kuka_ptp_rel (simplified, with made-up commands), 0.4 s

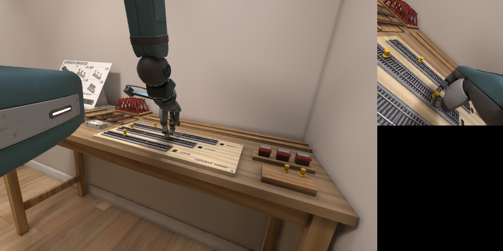R joints -66 39 124 -25 2, 252 473 37, 1 8 -100, 43 90 8, 8, tips 15 31 125, 15 63 126, 7 44 71. Torso joints 643. Base. Camera 280 -81 226, 6 96 -27, 100 -4 8

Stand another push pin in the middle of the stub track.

PTP_REL {A1 1.30, A2 -3.40, A3 0.54, A4 2.85, A5 -0.21}
GRIP(7.9)
SET_middle({middle_x 0.1, middle_y -0.2, middle_z 3.1})
